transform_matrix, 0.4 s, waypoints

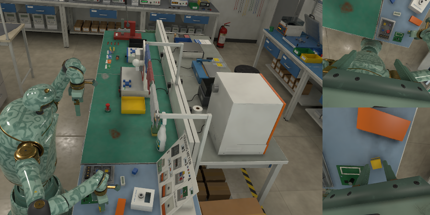R 461 -353 838, 1 1 -100, 30 -95 0, 38. L 345 -48 1254, 0 0 -100, 0 -100 0, 110. Base. Camera 554 -1221 2107, 15 80 -58, 99 -12 9
right matrix: 0.953 0.304 0.007 0.461 0.304 -0.953 0.006 -0.353 0.008 -0.003 -1.000 0.838; gripper: 0.038
left matrix: 1.000 0.002 -0.001 0.345 0.002 -1.000 0.003 -0.048 -0.001 -0.003 -1.000 1.254; gripper: 0.110
base: 0.000 0.000 0.000

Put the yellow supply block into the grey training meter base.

right matrix: 0.953 0.303 0.008 0.462 0.303 -0.953 0.005 -0.353 0.009 -0.003 -1.000 0.827
left matrix: 1.000 0.002 -0.001 0.345 0.002 -1.000 0.003 -0.047 -0.001 -0.003 -1.000 1.254
